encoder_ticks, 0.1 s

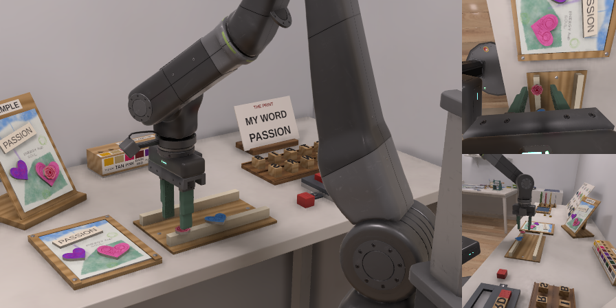R joints -42 26 101 0 53 113, 402 225 56, 0 0 -100, 95 32 0, 46. Torso joints 349. Camera -733 503 603, 89 -30 -35, -31 -95 1
1566,2348,3193,2050,2649,3337,46,349

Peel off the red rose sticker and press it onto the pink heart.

1573,2355,3213,2050,2622,3346,46,349
